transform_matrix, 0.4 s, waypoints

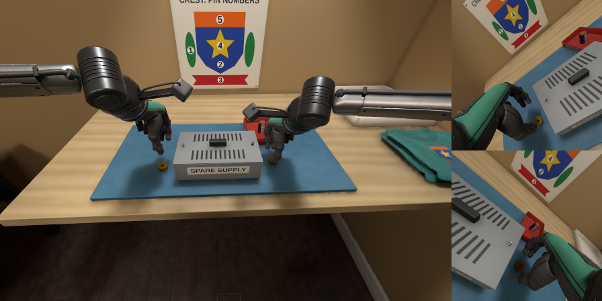R 534 -155 57, 0 -2 -100, 100 -1 0, 38, tips 15 20 124, 24 73 125, 6 73 125, -10 40 66, -21 39 59. L 523 131 104, 1 -1 -100, -100 0 -1, 38, tips 15 -20 124, 23 -74 126, 6 -73 125, -10 -40 65, -22 -39 57. Base. Head -3 33. Camera 150 -4 392, 76 -4 -65, -5 -100 1
right matrix: 0.007 1.000 0.002 0.534 1.000 -0.007 -0.016 -0.155 -0.016 0.002 -1.000 0.057; gripper: 0.038; thumb: 0.015 0.020 0.124; index: 0.024 0.073 0.125; middle: 0.006 0.073 0.125; ring: -0.010 0.040 0.066; little: -0.021 0.039 0.059
left matrix: -0.003 -1.000 0.012 0.523 -1.000 0.003 -0.014 0.131 0.014 -0.012 -1.000 0.104; gripper: 0.038; thumb: 0.015 -0.020 0.124; index: 0.023 -0.074 0.126; middle: 0.006 -0.073 0.125; ring: -0.010 -0.040 0.065; little: -0.022 -0.039 0.057
base: 0.000 0.000 0.000
head: -0.051 0.568

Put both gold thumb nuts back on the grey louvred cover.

right matrix: 0.004 1.000 0.003 0.535 1.000 -0.004 -0.016 -0.157 -0.016 0.003 -1.000 0.058; ring: -0.010 0.040 0.065
left matrix: -0.002 -1.000 0.005 0.522 -1.000 0.002 -0.006 0.145 0.006 -0.005 -1.000 0.060; ring: -0.010 -0.040 0.066; little: -0.022 -0.039 0.059
base: 0.000 0.001 0.000
head: -0.054 0.569
